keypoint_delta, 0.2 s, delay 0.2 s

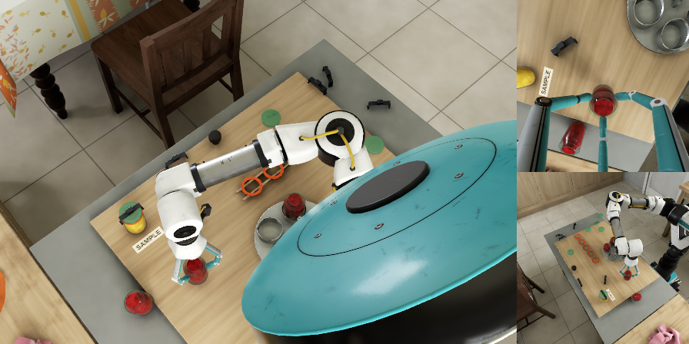R -161 1351 482, 0 100 0, 52 1 -86, 51, tips 0 -31 198, 28 17 199, -28 16 199. Base. Camera 1461, 0 88 48, 100 0 0

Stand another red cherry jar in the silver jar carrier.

R611482525526500494480499506t500527492i465478486m535479486 B500500500
